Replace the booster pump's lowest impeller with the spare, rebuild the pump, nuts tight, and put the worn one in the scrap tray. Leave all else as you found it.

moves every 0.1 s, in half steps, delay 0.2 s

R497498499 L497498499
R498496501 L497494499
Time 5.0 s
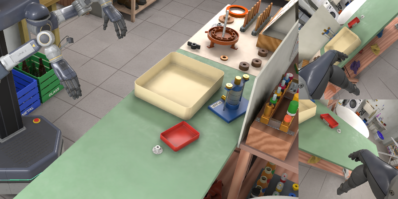C540 R424770590500600500574500432096t515488623i521606624m504606625r487607622l472604602e339753578 L462765704500600500426500568096t515512623i521394624m504394625r487393622l472396602e413764772

R496488501e500490500 L496488501e502490499
R496476501e500478500 L496476501e500478500
R496466499e500468500 L496466499e500468500
R497458499e503462501 L497458499e503460497
R497448499e503454503 L497448499e503454497
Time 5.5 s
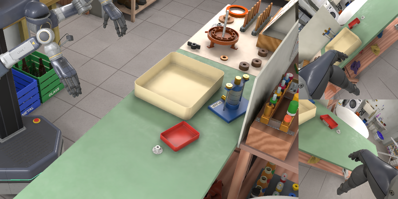C540 R424766590500600500574500432096t515488623i521606624m504606625r487607622l472604602e339750578 L462761705500600500426500568096t515512623i521394624m504394625r487393622l472396602e413761772

R498448501e503454503 L498448501e503452497
R496454501e501458502 L496454501e502456499
R496462501e500464500 L496462499e502462499
R497462499e500464500 L497462499e502464499
R497460499e500460500 L498458501e502460499
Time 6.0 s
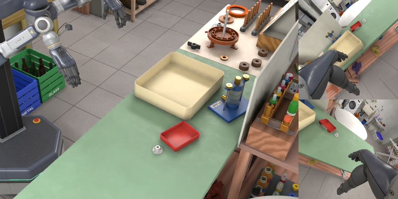C540 R424753590500600500574500433096t515488623i521606624m504606625r487607622l472604602e340738579 L462748704500600500426500568096t515512623i521394624m504394625r487393622l472396602e413749772

R496458501e500460500 L496456501e502458499
R496456501e500458500 L496456501e502458499
R496454499e501456502 L496454499e502456499
R497460499e501464502 L497460499e502462499
R497466499e503468501 L497466499e502468499
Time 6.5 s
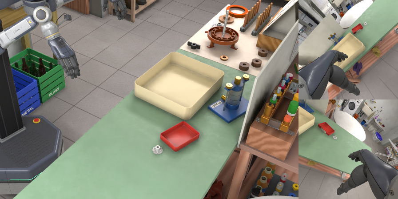C540 R424743590500600500574500433096t515488623i521606624m504606625r487607622l472604602e340726579 L462738705500600500426500568096t515512623i521394624m504394625r487393622l472396602e413738772

R498464501e502466499 L498464501e502466499
R496460501e500460500 L496458501e502460499
R496458501e500460500 L496456499e502460499
R496458499e500460500 L496456499e502458499
R496458499e500460500 L496458499e502460499
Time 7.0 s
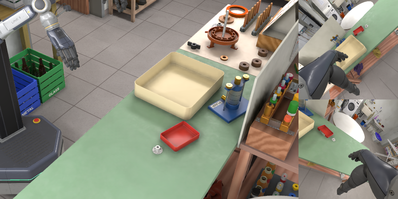C540 R424731590500600500574500432096t515488623i521606624m504606625r487607622l472604602e340716579 L462726705500600500426500568096t515512623i521394624m504394625r487393622l472396602e413727772

R496460499e500462500 L496462501e500462500
R497468499e500466500 L498468501e500466500
R498478501e499474498 L497476499e500474500
R496488501
R496496499 L496496499
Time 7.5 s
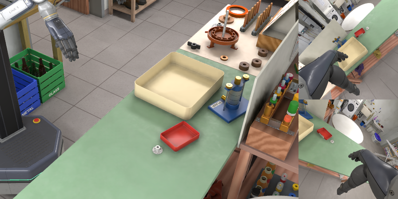C540 R424721590500600500574500432096t515488623i521606624m504606625r487607622l472604602e339705579 L462716705500600500426500568096t515512623i521394624m504394625r487393622l472396602e413716772

hold
hold
hold
hold
B501503498
B504509492
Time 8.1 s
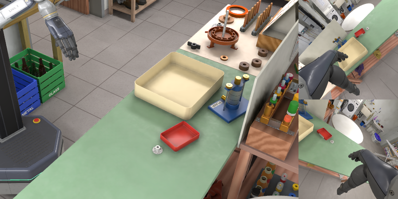C540 R424720590500600500574500432096t515488623i521606624m504606625r487607622l472604602e339703578 L462715704500600500426500568096t515512623i521394624m504394625r487393622l472396602e413715772

B508517485
B512524478
B516532472
B519538467
B522544462
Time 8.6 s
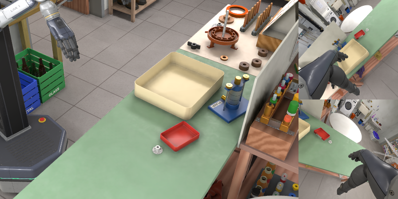C540 R427720587500600500570500429096t515488623i521606624m504606625r487607622l472604602e342703580 L471715700500600500430500571096t515512623i521394624m504394625r487393622l472396602e423715771

B525548457
B527552453
B529555450
B530558448
B531559447
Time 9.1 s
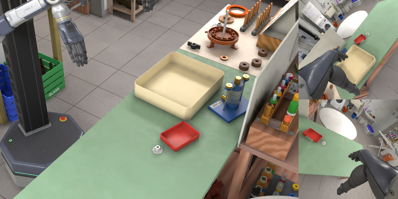C540 R436720581500600500559500419096t515488623i521606624m504606625r487607622l472604602e351703586 L496715686500600500441500581096t515512623i521394624m504394625r487393622l472396602e461715762

B531559447
B530558448
B529556450
B528553452
B525549456
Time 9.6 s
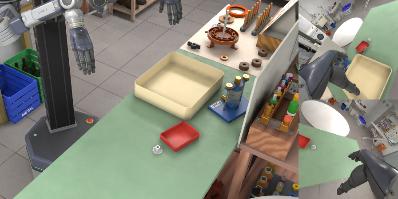C540 R448720567500600500539500408096t515488623i521606624m504606625r487607622l472604602e365703592 L530715656500600500461500592096t515512623i521394624m504394625r487393622l472396602e509714741

B522544460
B520539465
B517533471
B513526477
B509518484
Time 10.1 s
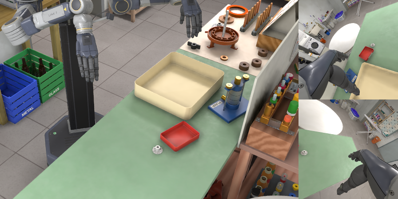C540 R454720557500600500525500403096t515488623i521606624m504606625r487607622l472604602e376703594 L549715632500600500475500597096t515512623i521394624m504394625r487393622l472396602e543714717

B505511490
hold
hold
hold
hold
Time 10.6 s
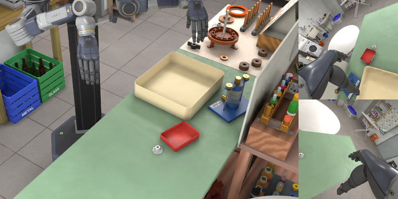C540 R456720553500600500520500402096t515488623i521606624m504606625r487607622l472604602e380703594 L554715624500600500480500598096t515512623i521394624m504394625r487393622l472396602e553714708

hold
hold
hold
hold
hold
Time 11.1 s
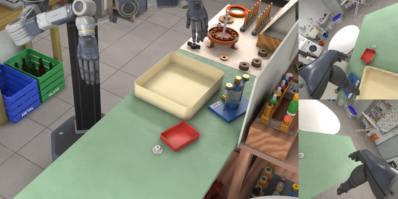C540 R456720553500600500520500402096t515488623i521606624m504606625r487607622l472604602e380703594 L554715624500600500480500598096t515512623i521394624m504394625r487393622l472396602e553715708

hold
E504504
E521524
E549554
E576584
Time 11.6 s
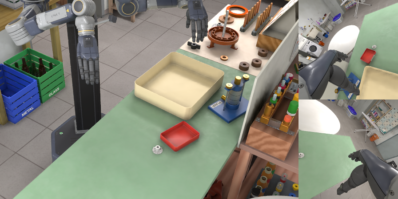C540 R455720554500600500520500402096t515488623i521606624m504606625r487607622l472604602e380703594 L553715625500600500480500598096t515512623i521394624m504394625r487393622l472396602e553714708

E591602
E589600
E569578
hold
hold
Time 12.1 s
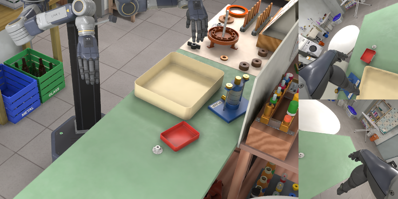C540 R455720554500600500520500402096t515488623i521606624m504606625r487607622l472604602e380703594 L553715624500600500480500598096t515512623i521394624m504394625r487393622l472396602e553714708

hold
hold
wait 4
Li499500500m500513500r500505501
Li497500500m500539491r500528499l501515506
Li495500500m501557468r501560478l505546502
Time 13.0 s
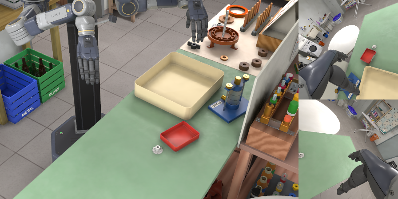C540 R455720554500600500520500402096t515488623i521606624m504606625r487607622l472604602e380703594 L553715624500600500480500598096t515512623i521394624m504394625r487393622l472396602e553714708

Li495500500m502547454r502559452l507563478
Lm502523460r504535447l506548454
Ll503520458
Lm500501492r500500488l500500479
Lr500500497l500498494
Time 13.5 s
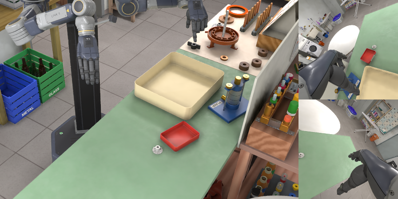C540 R455720554500600500520500402096t515488623i521606624m504606625r487607622l472604602e380703594 L553715625500600500480500598072t515512623i515395624m506456582r490460579l478460584e553714708

Lm500500499l500499497
Ll501500498
hold
Ll501500499
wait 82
R469498505 L518518496500502500500t500494502i500512502
R440498508 L540538492500504500500t500488502i500517502
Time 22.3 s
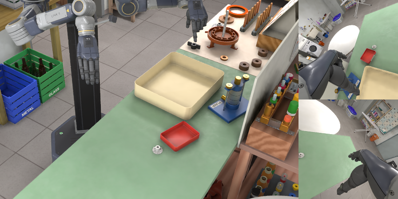C540 R455720554500600500520500402096t515488623i521606624m504606625r487607622l472604602e380703594 L553715624500600500480500598072t515512623i515395624m506456574r490460566l479461560e553714708

R429500509 L556554487500504500500t500489501i500516501
R434500509 L568564484499506498500t500489500i500511500
R460498505 L574568483499506498500t500491499i500511500e498536492
L575568485500506500500t500490500i500512500
R499500503 L575568485500506500500t500489500i500504500
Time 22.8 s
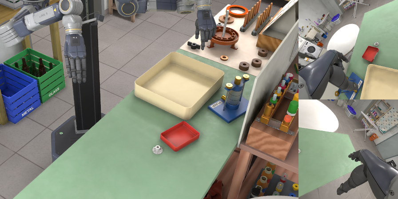C540 R444720555500600500520500402096t515488623i521606624m504606625r487607622l472604602e368706594 L564725622500600500483500598052t515501625i515412626m506456574r490460566l479461560e553723707

L574568483499506498500t500489500i500504500
L574568483499504498500t500495500i500507499
L572568484499504498500t501479497i503527494m500500497r500499498l500500498e501516469
L568570486499506498500t500497500i500501500m500501500r500499500l500501500e502510466
L562570487499506498500i499493501m500500501
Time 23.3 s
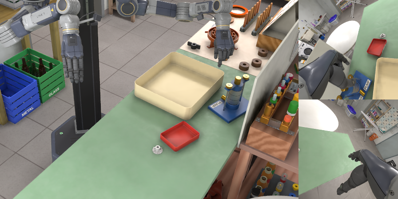C540 R441720555500600500520500402096t515488623i521606624m504606625r487607622l472604602e367706594 L588746616499600500489500599030t515485625i515424625m506456574r490460566l479461560e553731701

L546564490499504498500r500500501l500500501
L526552495499504498500
L511528499
hold
hold
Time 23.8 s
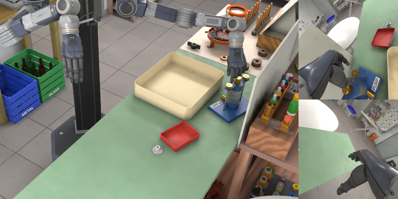C540 R441720555500600500520500402096t515488623i521606624m504606625r487607622l472604602e367706594 L603765613500600500494500600026t515481625i515425625m506456574r490460566l479461560e553735692

hold
hold
hold
R496498502 L496496502
R495498503 L495494503
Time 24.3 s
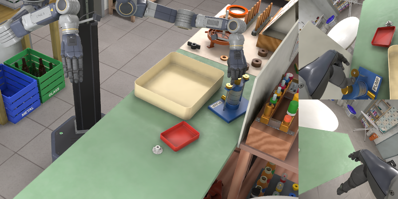C540 R441720555500600500520500402096t515488623i521606624m504606625r487607622l472604602e367706594 L603766613500600500494500600026t515481624i515425625m506456575r490460566l479461560e553735692

hold
hold
hold
L497512503
L498526505
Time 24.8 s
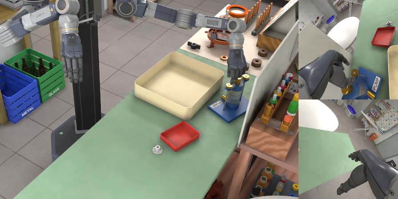C540 R440720555500600500520500402096t515488623i521606624m504606625r487607622l472604602e367706594 L603766613500600500494500600026t515481624i515425625m506456575r490460566l479461560e553735692

L498530505
R497498503 L497528503
L497522503
L496516502
hold
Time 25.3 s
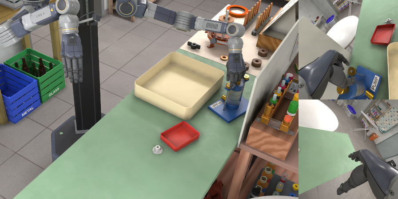C540 R440720555500600500520500402096t515488623i521606624m504606625r487607622l472604602e367706594 L603772614500600500494500600026t515481624i515425625m506456575r490460566l479461560e552739693

L498500501
hold
hold
Lt500494500i500504500
Lt500493500i500505500
Li500505500
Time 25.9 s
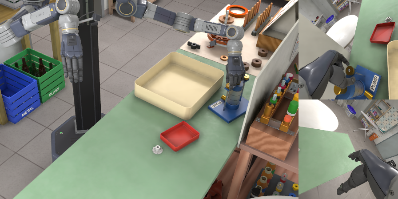C540 R440720555500600500520500402096t515488623i521606624m504606625r487607622l472604602e367706594 L603775614500600500494500600026t515481624i515425625m506456575r490460566l479461560e551740693

Lt500495500i500505500
Lt500496500i500505500
Lt500496500i500505500
Lt500498499i500503499
L496498502t500492498i501508498m500500498r500500498l500500499
Lt501486496i502514496m500500497r500500497l501500497
